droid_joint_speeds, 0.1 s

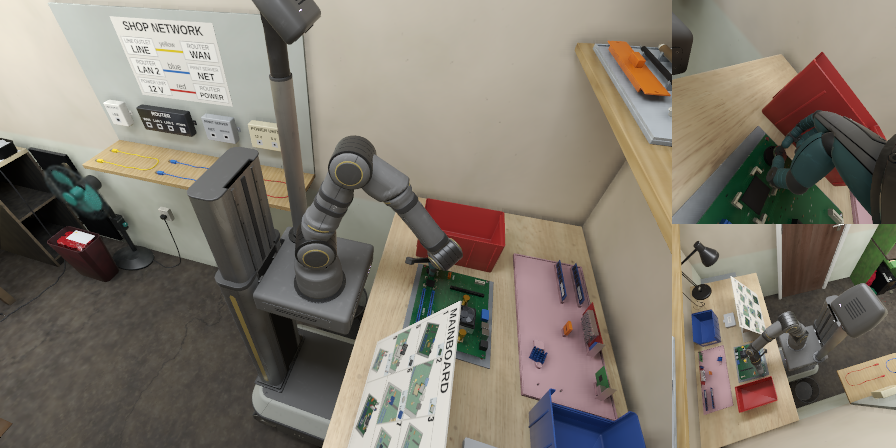R joints -20 13 -14 128 56 51 -125, 360 141 36, 0 0 -100, 1 100 0, 8, tips 14 25 90, 15 52 92, 5 38 52. Torso joints 534. Base. Camera 313 -545 839, -25 68 -69, 95 32 -3

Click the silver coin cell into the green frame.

[0.01, 0.04, 0.01, 0.00, 0.03, -0.01, -0.05, 1.00, 0.000, 0.000, 0.000, 0.000, 0.000, 0.000, 0.000, 0.000, 0.000, 0.000, 0.000, 0.000, 0.00]
